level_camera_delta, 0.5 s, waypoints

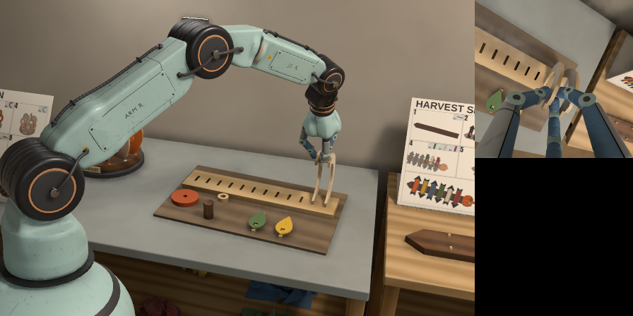R 236 663 1334, 10 96 28, 94 0 -33, 8, tips 0 -14 147, 10 6 147, -9 6 147. Base. Camera 831, 1 45 89, 100 -3 0

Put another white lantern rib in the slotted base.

R500474500500500500514t500528481i466480469m533480470 B500500500
